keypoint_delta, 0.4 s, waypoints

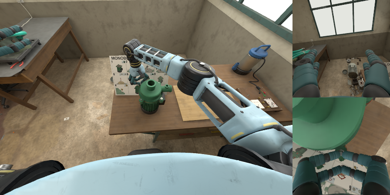R -43 482 416, 9 99 -8, -89 4 -45, 3, tips 19 -10 110, 19 10 109, -19 6 108, -19 -5 108. L -456 147 320, -12 7 99, 98 14 11, 112, tips 19 66 131, 19 -66 131, -19 -66 131, -19 66 131. Base. Camera 674, 0 84 53, 100 0 0

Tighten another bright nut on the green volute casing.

R495501497503500510499499490t500497500i500504500m500503500r500497500 L500500500i500500500m500500500 B500500500
